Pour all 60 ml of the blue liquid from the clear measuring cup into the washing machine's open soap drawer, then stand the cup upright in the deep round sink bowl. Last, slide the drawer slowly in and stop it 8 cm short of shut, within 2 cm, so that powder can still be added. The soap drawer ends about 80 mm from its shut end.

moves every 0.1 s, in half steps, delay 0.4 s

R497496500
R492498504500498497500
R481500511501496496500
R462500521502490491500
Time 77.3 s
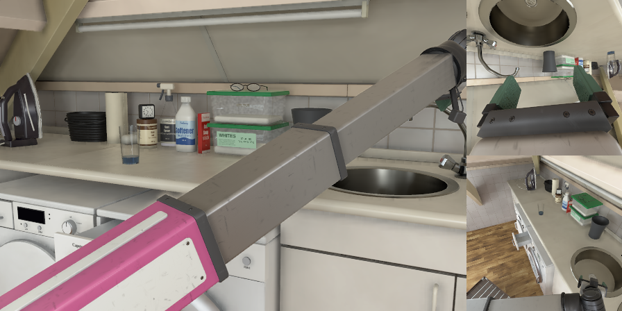C509 R612516536485564575404510472094e600495486

R441502532501482486500
R421504541499476482500
R408506547500472477500
R402506552502470476500
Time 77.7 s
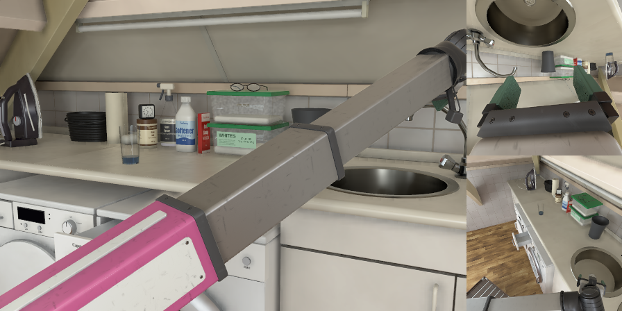C509 R610517537485564575405512470094e598495487

R401506553503470477500
R402506552503470477500
R402506552502470476500
R401506553502470476500
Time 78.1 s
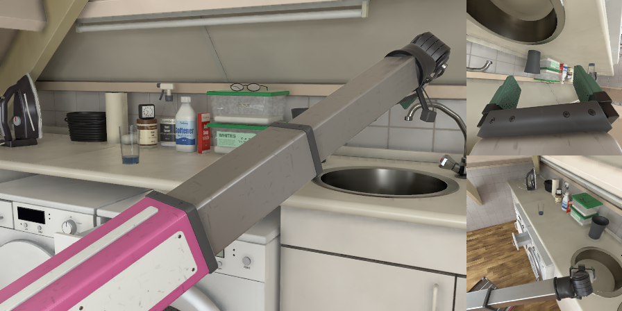C509 R593518546481566572415526453094e586496495

R402506552500470477500
R402506552500470477500
R402506552503470477500
R402506552503470477500
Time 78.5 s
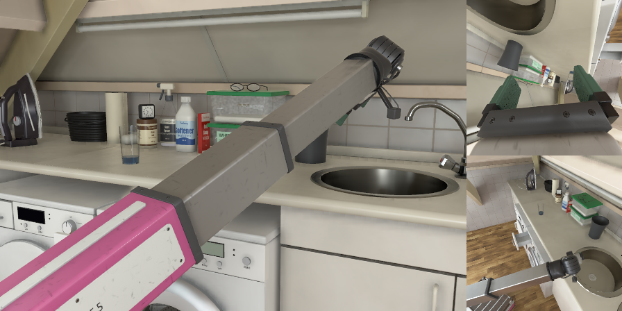C509 R571521558477569569434541437094e568497507

R405506552502472476500
R405506552502472476500
R402508552503470477500
R402508552502470478500
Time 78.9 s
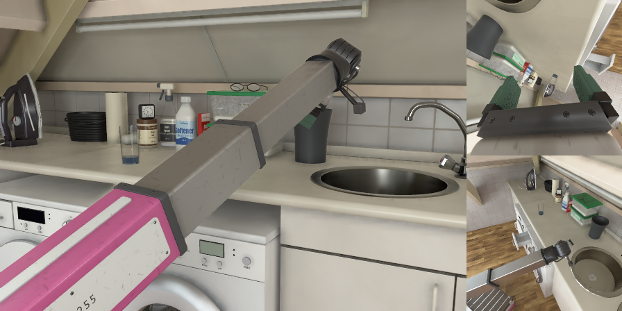C509 R550523569474572564458552425094e550497519

R403508553500470477500
R405506552502470476500
R405506552502470476500
R405508552502470476500
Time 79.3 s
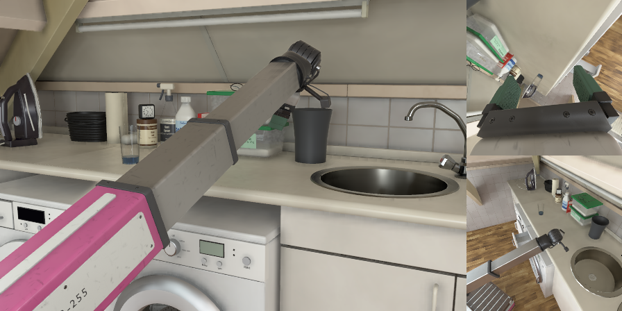C509 R529525580474576560486558420094e531498531

R405508552503470477500
R405506552503470477500
R403506553500470477500
R403508553500472477500
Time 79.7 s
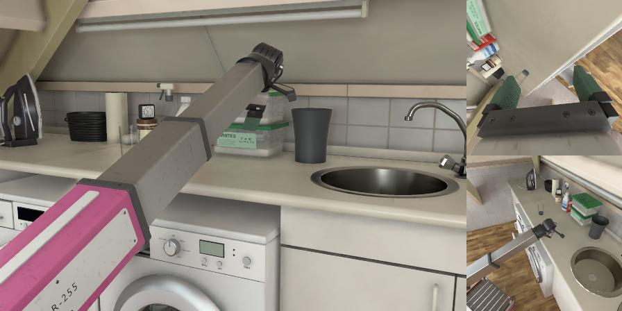C509 R506527593476581554519558421094e506498546

R405508552503472477500
R406508553503470477500
R406508553502470476500
R406508553502470476500
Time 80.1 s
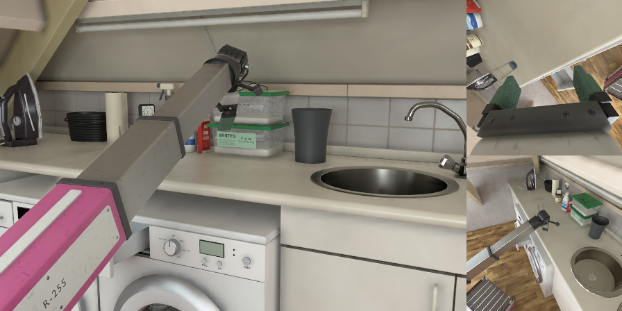C509 R487529603478584550543554428094e492498555

R405508552502470478500
R406508553502470478500
R408508554502470476500
R408508554502470476500
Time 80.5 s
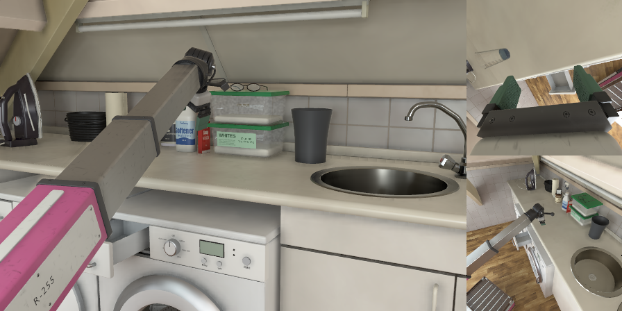C509 R467531615483586547567545441094e471499567

R406508556503472477500
R408508557503472477500
R410510558502470476500
R414512559500470477500
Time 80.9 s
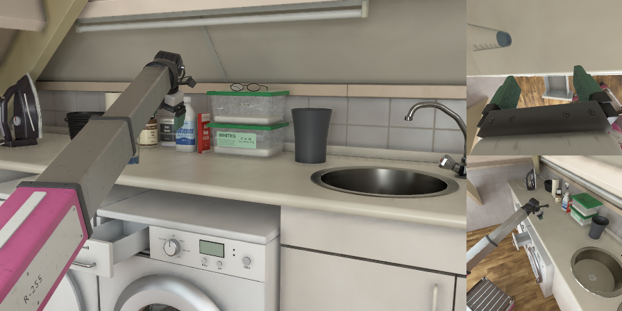C509 R446533626488588545585532459094e450499579

R415512560502472478500
R426512556502474481500
R441510548501478483500
R460508534502484488500
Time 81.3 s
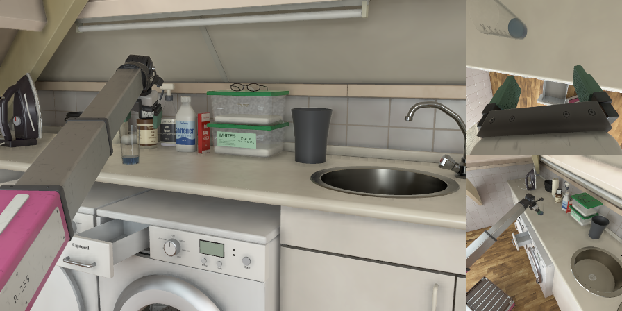C509 R426536639494589545597516480094e429501592

R474504523501490493500
R486502512
hold
hold
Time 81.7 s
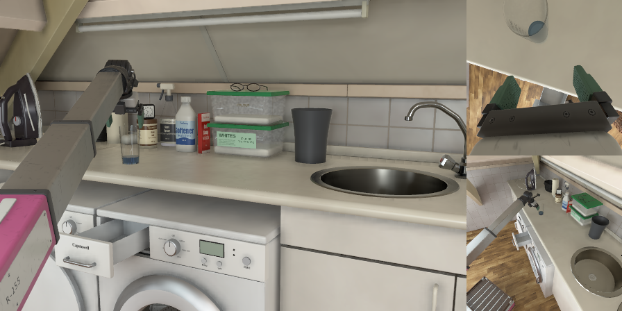C509 R411539650499589545600502498094e413503603

hold
hold
hold
R503496500
hold
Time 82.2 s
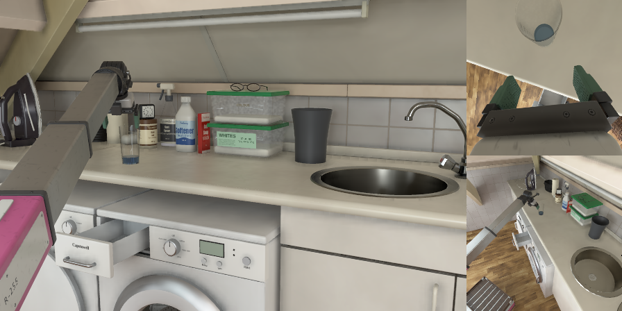C509 R409539652499589545600500501094e409504606

hold
R499500502
R500502510
R502506522
R503514541
R502520558
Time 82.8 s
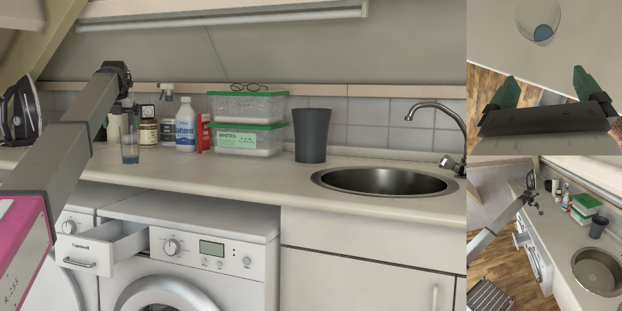C509 R409539652499589545600500501094e409504606

R503524567
R504526568
R503524557
R502522545
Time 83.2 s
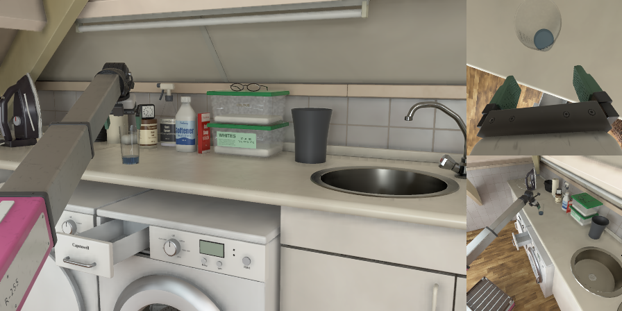C509 R409541657499589545600500501094e409506611

R501520537501500498500
R501518531
R499512520
R498508512
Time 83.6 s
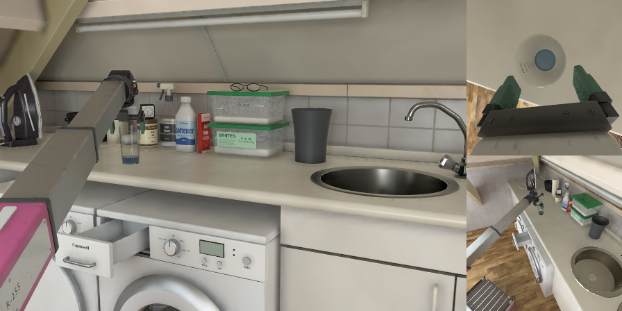C509 R410547671499589545600500501094e410511625

R499504504
R500500503
R502498501500500500493
R500498500
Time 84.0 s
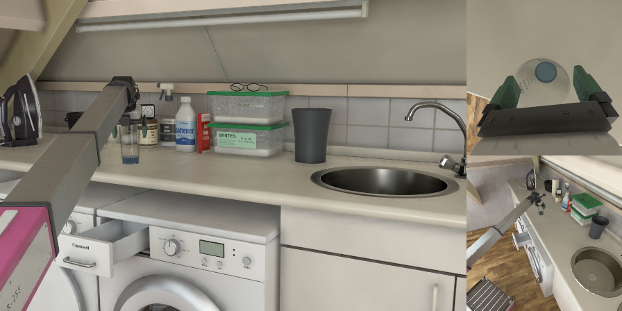C509 R410551678500589545600500501094e410514631

hold
hold
R500498500500500500493
hold
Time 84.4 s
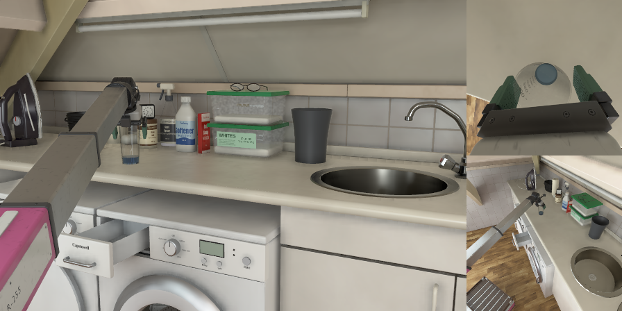C509 R410552679500589545600500501094e410515632

R500498500500500500493
hold
R500498500500500500493
hold
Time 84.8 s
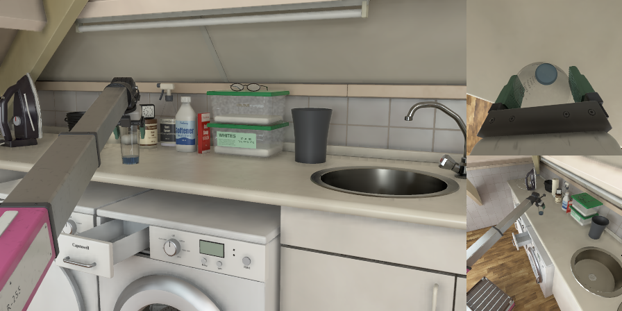C509 R410552678500589545600500501080e409515632

hold
R500498500500500500504
hold
hold
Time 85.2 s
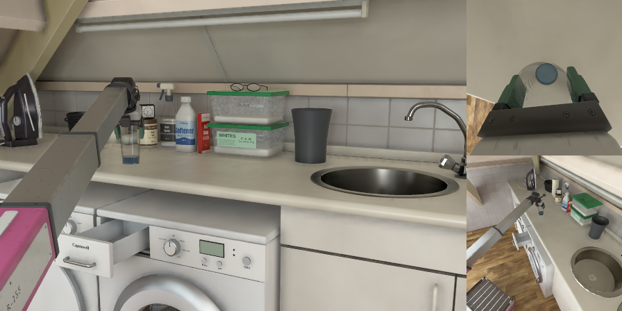C509 R410552678500589545600499501073e409515632

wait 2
R500486500
R501472496
R502456481500498500500
R503446461500496500500
R504460431500492500500
R506484407500486500500
R508498394500486500500
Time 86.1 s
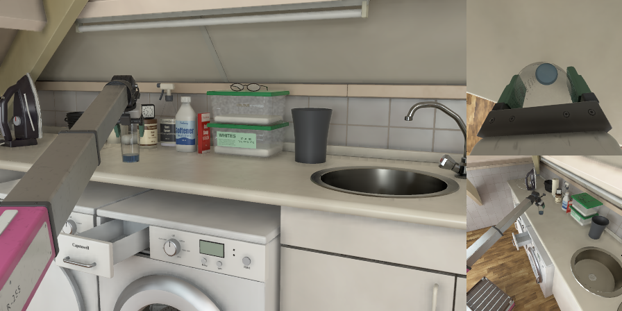C509 R410549678500589545600499501073e409513632

R508498391498486499500
R510498392492486491500
R510500395485486483500
R511502401481488479500
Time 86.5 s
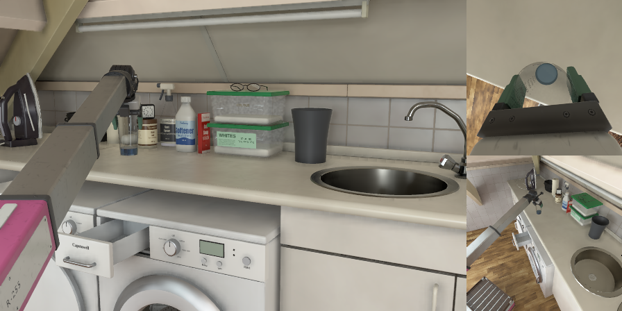C509 R411542664497589545600499507073e412506618

R513502408479488475500
R512502412479488472500
R511502414480488471500
R511508414480490471500
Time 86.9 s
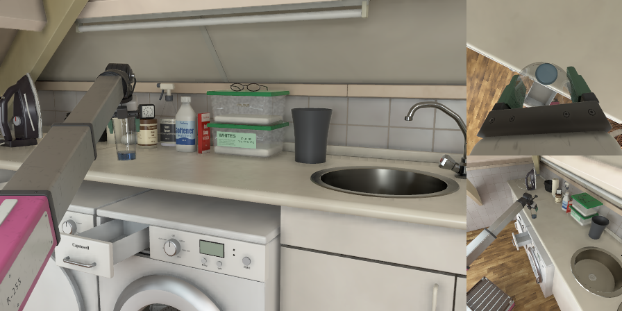C509 R413542641498592540598494518073e413506597

R514516416480490471500
R513528420481488469500
R511538426481488469500
R510548433481490469500
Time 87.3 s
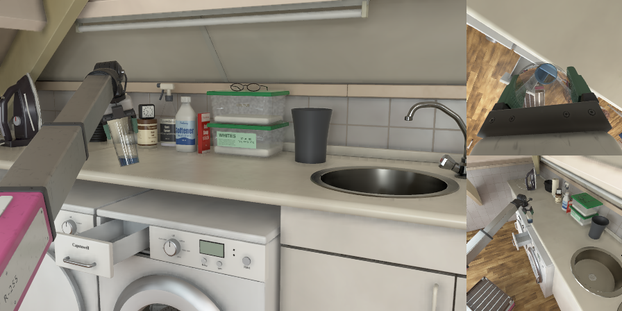C509 R416543621514595526593478529073e409505584

R510556443484490469500
R511566455484488469500
R508572465484488469500
R505580478485490470500
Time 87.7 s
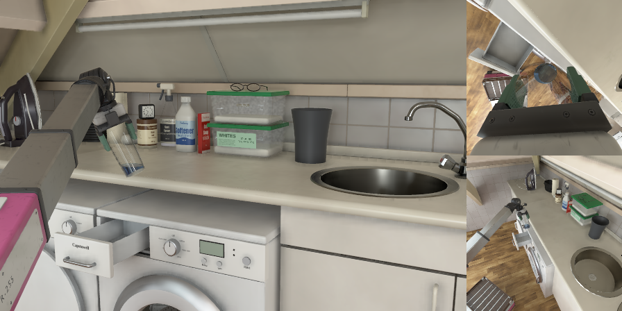C509 R419549603534593515583463541073e402513572

R506582487489490473500
R505576494492492481500
R501562498496496489500
R498542499
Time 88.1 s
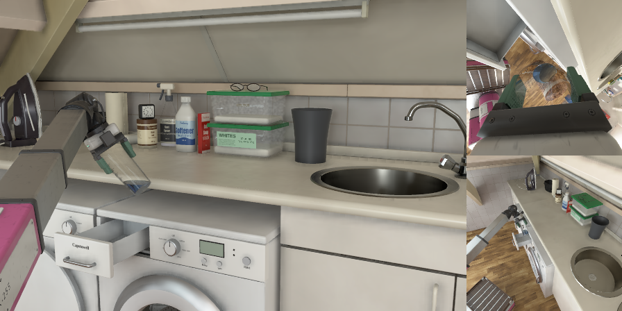C509 R421564593554584508569451553073e396530565

R498524499498500499500
R500510500
hold
hold
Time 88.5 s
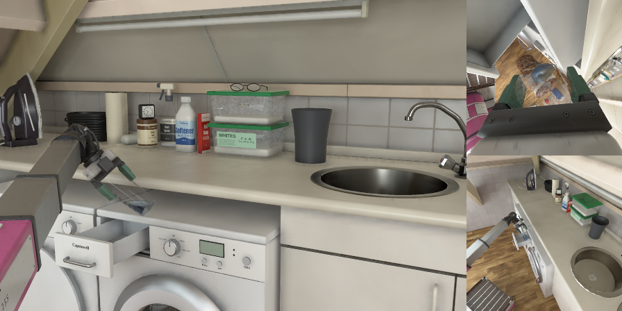C509 R422581591566575506558444560073e392549563

hold
hold
R500502500499500494500
R499506502496500489500
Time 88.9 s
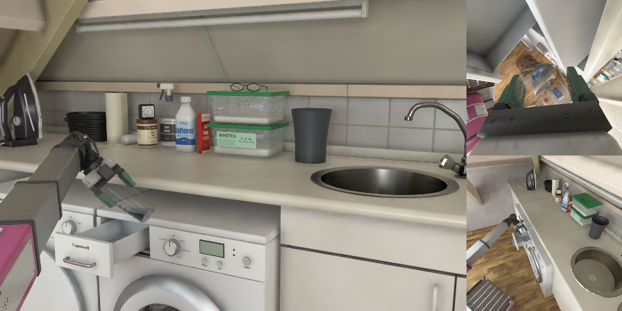C509 R422584591566575505558445560073e391552563

R497512503492500481500
R497516503490500474500
R496514502490500474500
R496512502492500478500
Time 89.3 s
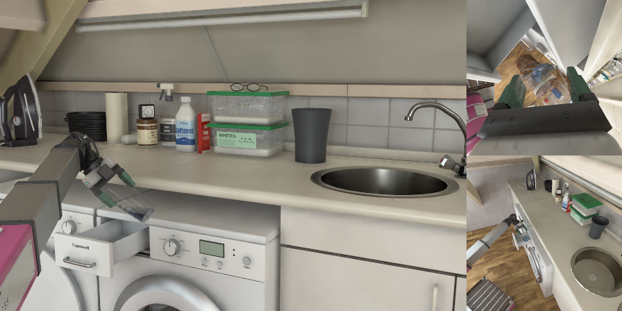C509 R422585591568573505556443560073e390554564

R496510502494500482500
R497506500494500485500
R499504502493500487500
R499504502493500487500
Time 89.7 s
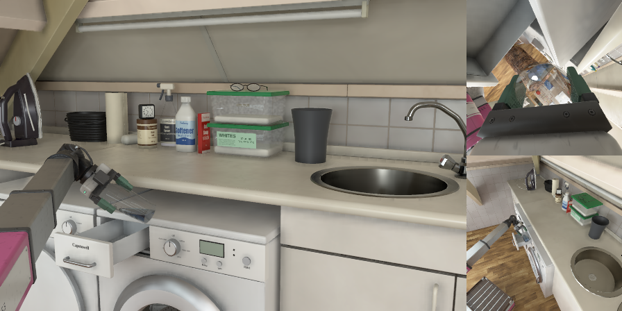C509 R421588591578562501547439564073e385561566

R499504502496500486500
R497502500496500486500
R497500500494500488500
R497500503494500488500
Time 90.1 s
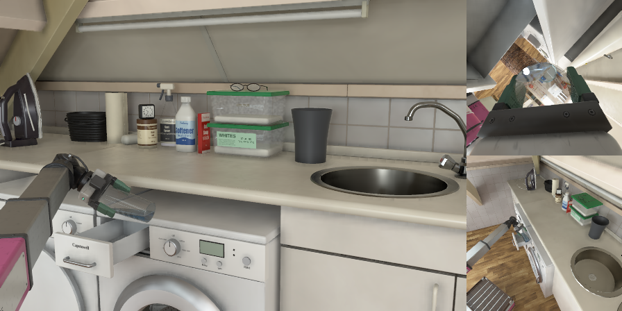C509 R420590592585552498540437567073e382567567

R497500503494500488500
R496500502494500488500
R497498500496500486500
R497498500497500487500
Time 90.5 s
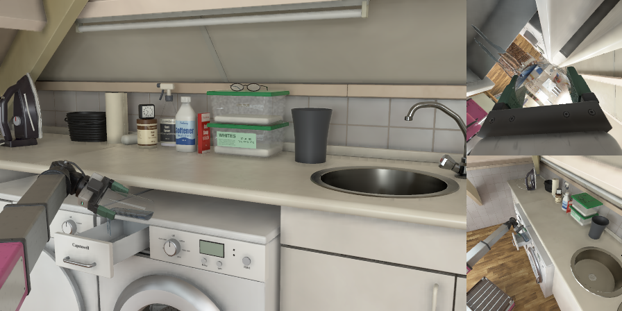C509 R420591592590543496533436569073e379572568

R496496502496500489500
R496494502494500488500
R496494502494500485500
R496496502494500482500
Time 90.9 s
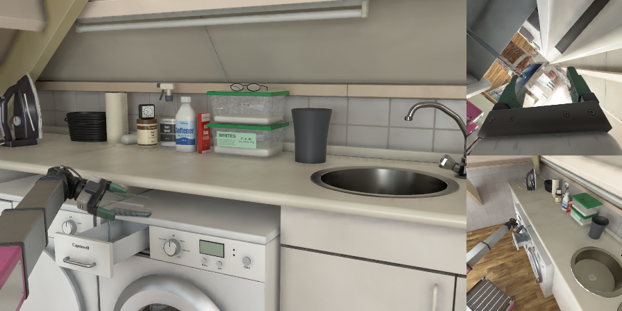C509 R419591592594534495527436572073e377576570

R495496503494500482500
R495496503492500481500
R496496502493500484500
R497496500496502489500
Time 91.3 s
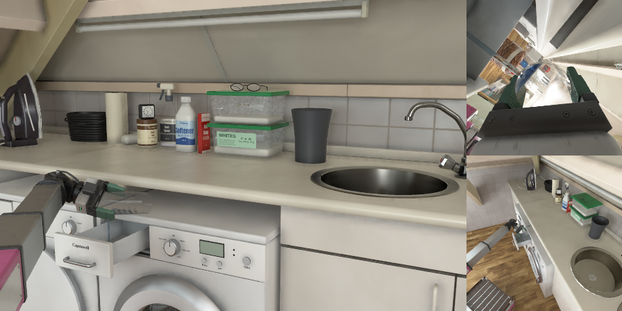C509 R418591593597525494521436574073e375580570

hold
R500498500498500499500
hold
hold
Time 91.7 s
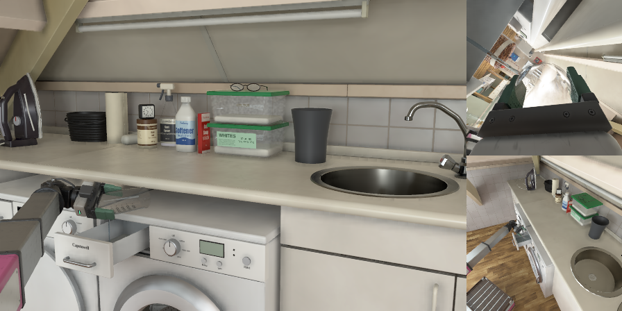C509 R417590593599511493512438577073e372585571

R502500501
hold
hold
R500498500
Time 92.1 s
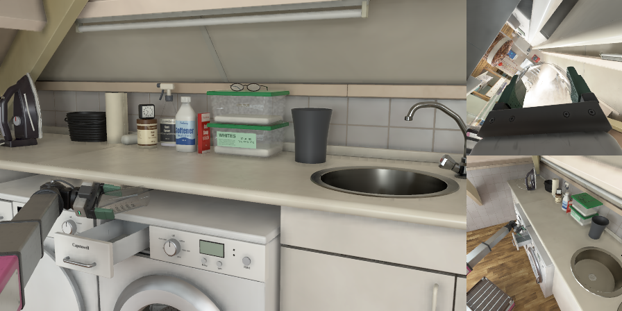C509 R417590593599509492511438578073e372586572

hold
hold
hold
R500496500
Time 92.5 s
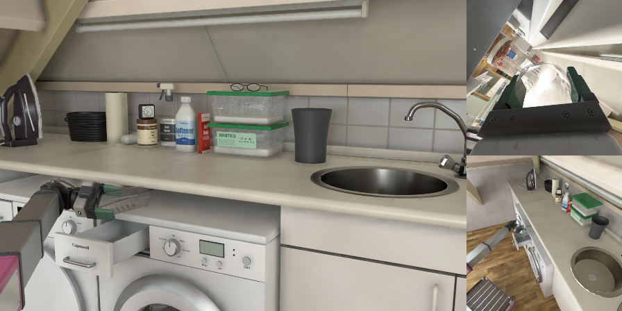C509 R417590593599509492511438578073e372586572

R503490500502500504500
R503480500504500511500
R506466499509500520500
R508452496513500528500
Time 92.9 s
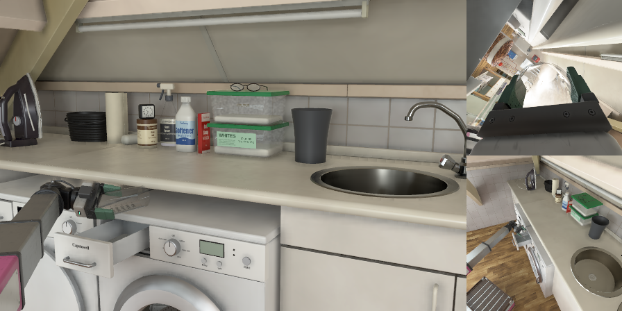C509 R417590593599509492511438578073e372586572

R512444494512500533500
R515440494514500534500
R521440494514500534500
R528444491514500534500
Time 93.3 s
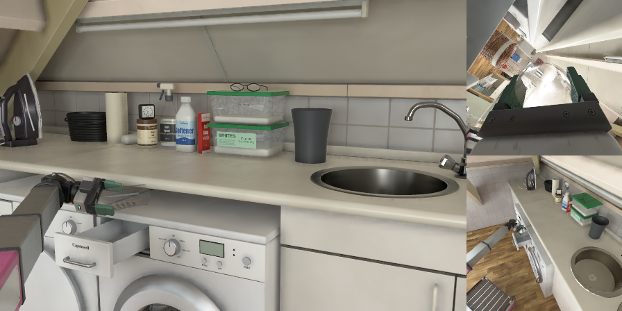C509 R417586593598517493517437576073e373579571

R536448488514500534500
R543450485514502534500
R547452484515504535500
R552456480515504535500
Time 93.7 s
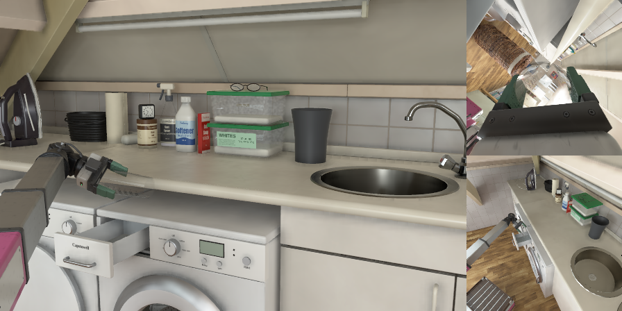C509 R421574592590543496533436569073e380557569

R553460479514506534500
R556460481515506533500
R559458484515508533500
R562460483515510533500
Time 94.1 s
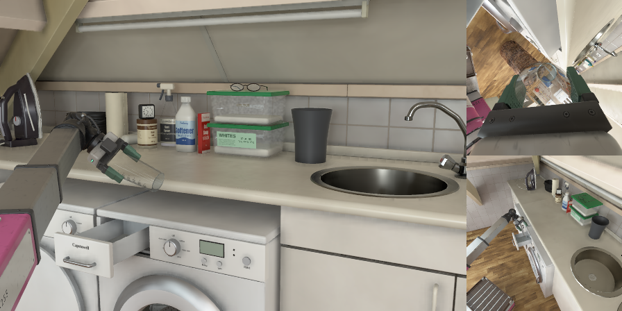C509 R430563589576565501551440562073e394537564

R565460486516512531500
R569464491517514529500
R573466495517514529500
R578472501517514529500
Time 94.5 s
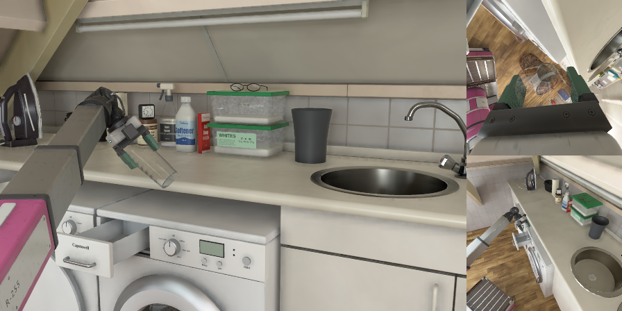C509 R442555584557582506568449553073e413523557

R585476506519514528500
R588478512519516528500
R591484517521516528500
R596488524521518525500
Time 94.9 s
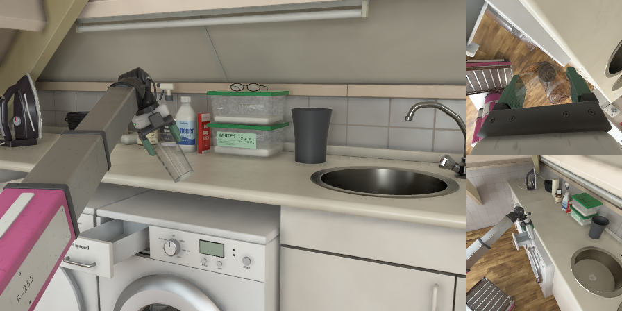C509 R457547582537592512583461539073e436511553

R601494527520518523500
R603496532521518522500
R602496533519518518500
R602496533517518517500
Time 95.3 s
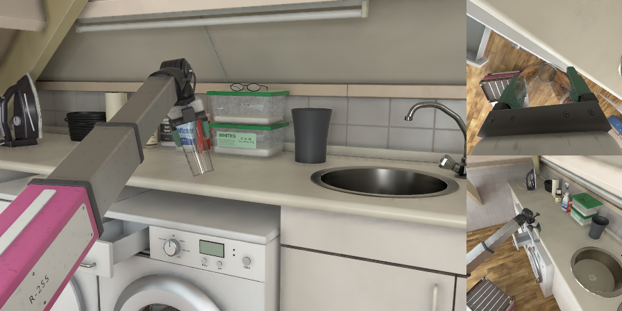C509 R476543585518596523594476524073e461506551

R603496532514516514500
R604496530512516510500
R604498530511518506500
R604498530507518503500
